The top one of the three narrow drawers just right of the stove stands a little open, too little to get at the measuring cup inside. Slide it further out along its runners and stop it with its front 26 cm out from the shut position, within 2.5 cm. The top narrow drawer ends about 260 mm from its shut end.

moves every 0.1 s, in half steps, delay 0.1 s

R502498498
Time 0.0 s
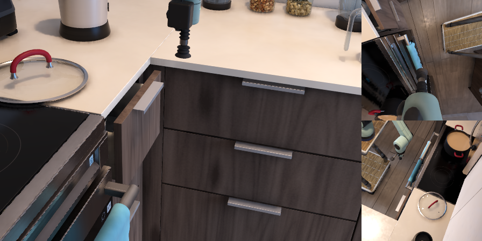C530 R504570416498600499596502471040e558459370

R500500508504500506500
R496504522510500514500
R491512546516500522500
R483520574520500528500
R479528592522500528500
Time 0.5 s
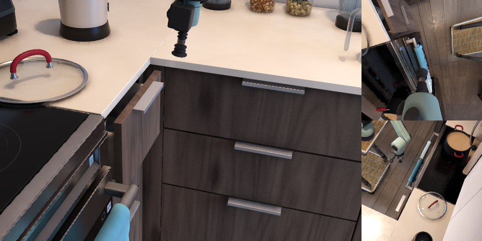C530 R502573427483598509594519472040e557460373

R477532600524502528500
R475534600526502528500
R475536600528502526500
R477542600524502520500
R479546598516502508500
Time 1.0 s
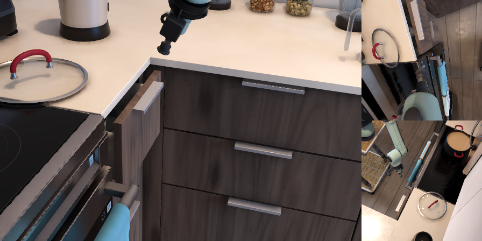C530 R495583452464588529587543478040e550467384

R479550594504502496500
R477556590492500484500
R481562586486500478500
R481566578482502476500e469586580
R485564562482502478500
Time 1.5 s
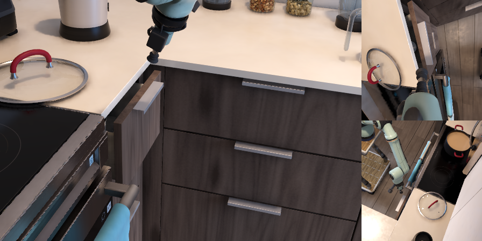C530 R488601479476594524592530475040e537490409

R493556546482500478500
R494542528484500480500
R496526514486500484500
R498512504490500490500
R502502500
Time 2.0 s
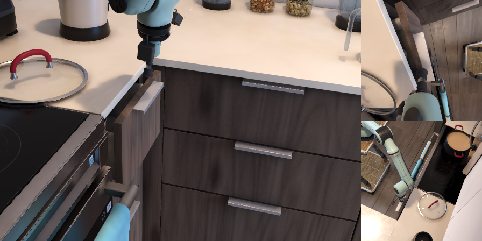C530 R487612487492599510595511472040e533506420

hold
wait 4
R502496496
R502494496
hold
hold
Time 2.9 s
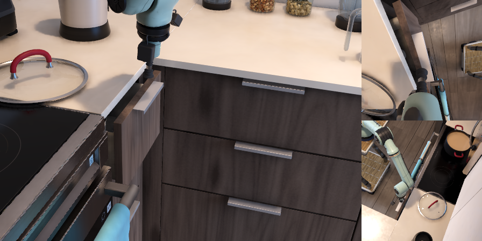C530 R487611487492599509595510472040e533505419

R500500498500500500460
R500516498
R500532496
R502542496
R502542498
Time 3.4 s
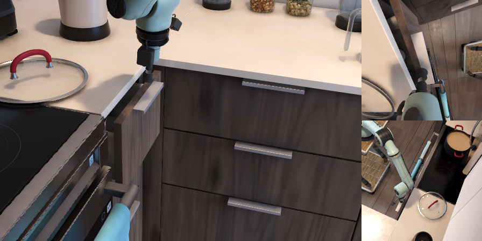C530 R487615487492599509595510472000e532508420

R500534498
R500522498
R502512498
R502506498
hold
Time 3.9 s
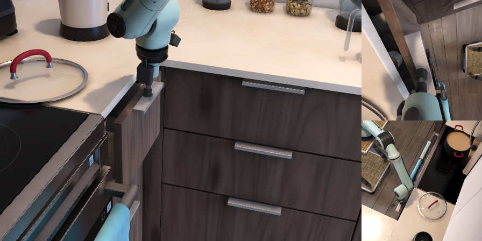C530 R487624487492599509595510472000e530513422

R506504496
R512504494
R524504492
R544504487
R564502481
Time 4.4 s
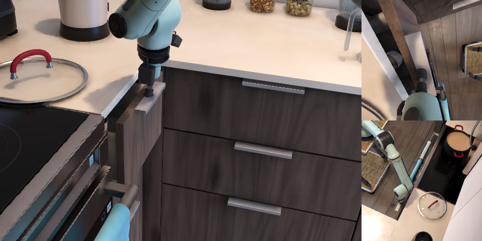C530 R489624486492599509595510472000e532511422

R584502477
R594502475
R600502473
R602502473
R602502473
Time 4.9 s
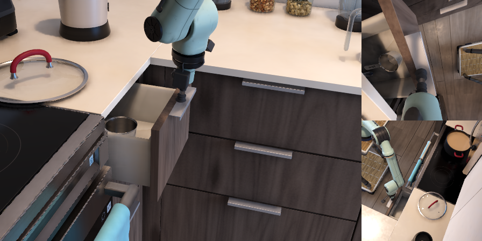C530 R511624480492599509595510472000e541501422

R598502473
R588502475e544474507
R574502479e538480507
R552502485e526488506
R534502490e516492504
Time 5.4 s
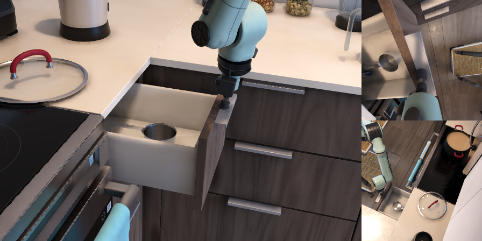C530 R531624475492599509595510472000e550495423

R518502494
hold
hold
R506500496502500500530
R506496496
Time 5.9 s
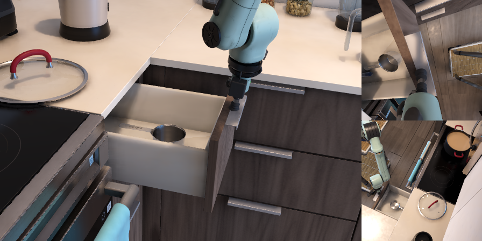C530 R535624474492599509595510472000e552494423

R504486496
R504472496502500502500
R502450498508500506500
R502430498516500510500
R502416498524500514500
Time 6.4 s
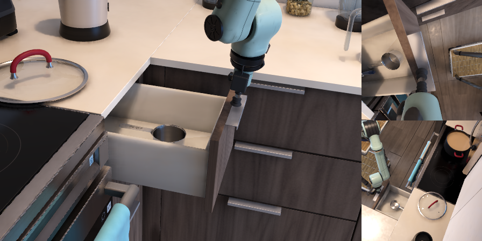C530 R535618474491599512595512472040e553489420

R502412498530500518500
R500420498530500520500
R502436498528500518500
R502456498522500512500
R502472498514500508500
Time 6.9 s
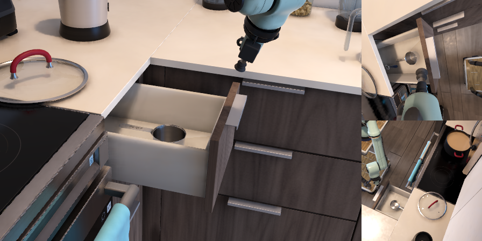C530 R536597474475589538591534478040e559473404

hold
R502494498502500502500
hold
hold
hold
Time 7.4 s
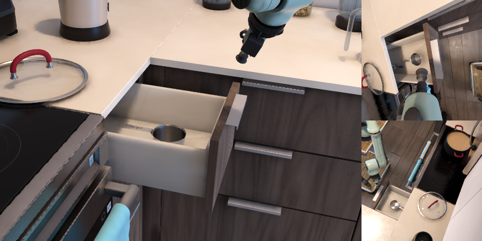C530 R535594474473587542590538480040e560472404

hold
R502500498
hold
hold
hold
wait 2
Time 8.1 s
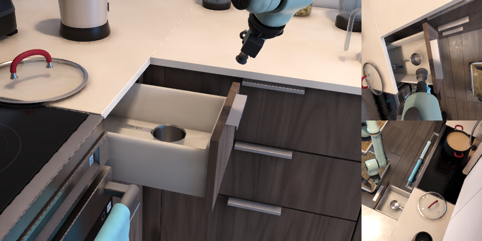C530 R535595474473587542590538480040e560472404

hold
hold
hold
hold
hold
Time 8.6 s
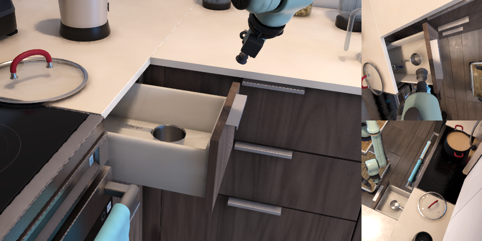C530 R535595474473587542590538480040e560472404

done
